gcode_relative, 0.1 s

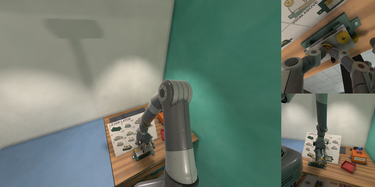R 425 65 80, -15 6 -99, -39 -92 0, 4, tips 0 -15 176, 30 95 176, 0 12 179, -30 95 176. Base. Camera 27 143 906, 82 -13 -56, -15 -99 0

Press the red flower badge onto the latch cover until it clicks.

G91 G1 X0.2 Y0.2 Z-2.7 A0.0 B0.0 C0.0 S0.0
